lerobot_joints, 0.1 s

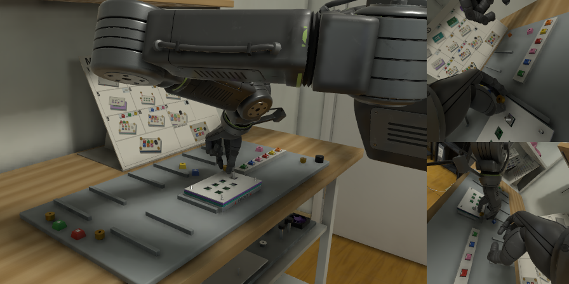R joints 112 57 -118 120 105 -39 -15, 442 -127 139, 0 0 -100, 34 94 0, 11, tips 15 23 90, 14 56 91, 6 36 62, -8 34 55, -18 33 50. L joints 92 26 -113 123 39 -65 89, 430 -5 49, 0 0 -100, -90 43 0, 14, tips 8 -24 105, 25 -47 106, 7 -55 106, -8 -35 53, -18 -34 48. Torso joints 669. Base. Camera -41 673 361, 58 -76 -30, -79 -61 3
{"right_j1.pos": 111.7, "right_j2.pos": 56.8, "right_j3.pos": -118.3, "right_j4.pos": 120.4, "right_j5.pos": 104.8, "right_j6.pos": -39.3, "right_j7.pos": -15.2, "right_grip.pos": 13, "right_thumb_x.pos": 14.7, "right_thumb_y.pos": 23.0, "right_thumb_z.pos": 90.1, "right_index_x.pos": 14.4, "right_index_y.pos": 55.9, "right_index_z.pos": 91.5, "right_middle_x.pos": 5.5, "right_middle_y.pos": 36.3, "right_middle_z.pos": 62.1, "right_ring_x.pos": -8.4, "right_ring_y.pos": 33.8, "right_ring_z.pos": 55.3, "right_little_x.pos": -18.2, "right_little_y.pos": 32.5, "right_little_z.pos": 50.2, "left_j1.pos": 91.9, "left_j2.pos": 26.5, "left_j3.pos": -112.8, "left_j4.pos": 123.3, "left_j5.pos": 39.4, "left_j6.pos": -64.8, "left_j7.pos": 88.6, "left_grip.pos": 18, "left_thumb_x.pos": 7.8, "left_thumb_y.pos": -24.0, "left_thumb_z.pos": 104.9, "left_index_x.pos": 25.1, "left_index_y.pos": -46.6, "left_index_z.pos": 106.0, "left_middle_x.pos": 7.2, "left_middle_y.pos": -55.1, "left_middle_z.pos": 105.8, "left_ring_x.pos": -8.3, "left_ring_y.pos": -35.0, "left_ring_z.pos": 53.3, "left_little_x.pos": -18.0, "left_little_y.pos": -34.3, "left_little_z.pos": 48.4, "t1.pos": 668.9, "forward.pos": 0.0, "left.pos": 0.0, "turn_left.pos": 0.0}

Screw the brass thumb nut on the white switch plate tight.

{"right_j1.pos": 111.7, "right_j2.pos": 56.8, "right_j3.pos": -118.3, "right_j4.pos": 120.4, "right_j5.pos": 104.8, "right_j6.pos": -39.3, "right_j7.pos": -15.2, "right_grip.pos": 13, "right_thumb_x.pos": 14.7, "right_thumb_y.pos": 23.1, "right_thumb_z.pos": 90.0, "right_index_x.pos": 14.0, "right_index_y.pos": 56.6, "right_index_z.pos": 91.4, "right_middle_x.pos": 5.5, "right_middle_y.pos": 36.4, "right_middle_z.pos": 61.8, "right_ring_x.pos": -8.4, "right_ring_y.pos": 33.8, "right_ring_z.pos": 55.3, "right_little_x.pos": -17.9, "right_little_y.pos": 32.7, "right_little_z.pos": 49.9, "left_j1.pos": 91.9, "left_j2.pos": 26.5, "left_j3.pos": -112.8, "left_j4.pos": 123.3, "left_j5.pos": 39.3, "left_j6.pos": -64.8, "left_j7.pos": 88.6, "left_grip.pos": 21, "left_thumb_x.pos": 15.8, "left_thumb_y.pos": -22.9, "left_thumb_z.pos": 104.9, "left_index_x.pos": 21.1, "left_index_y.pos": -52.6, "left_index_z.pos": 106.0, "left_middle_x.pos": 0.2, "left_middle_y.pos": -52.1, "left_middle_z.pos": 105.8, "left_ring_x.pos": -8.3, "left_ring_y.pos": -35.0, "left_ring_z.pos": 53.3, "left_little_x.pos": -17.9, "left_little_y.pos": -34.3, "left_little_z.pos": 48.5, "t1.pos": 668.9, "forward.pos": 0.1, "left.pos": 0.1, "turn_left.pos": 0.0}
